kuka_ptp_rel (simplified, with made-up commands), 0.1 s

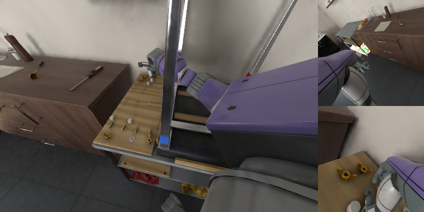R joints 85 51 -30 61 36 -67 37, 646 -527 11, 3 3 -100, 77 -64 1, 19, tips 17 23 106, 17 71 107, 6 44 74, -10 40 66. L joints 37 121 38 81 115 -92 11, 435 407 465, 0 0 -100, -100 0 0, 96, tips 15 12 123, 21 -106 124, 4 -106 125, -13 -107 122. Torso joints 270. Base. Head -50 45. Camera 179 -62 411, 45 -54 -71, -77 -64 0

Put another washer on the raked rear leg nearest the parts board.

R: PTP_REL {A1 -0.32, A2 -0.04, A3 -0.02, A4 -0.01, A5 -0.23, A6 0.43, A7 0.18}
R: GRIP(19.2)
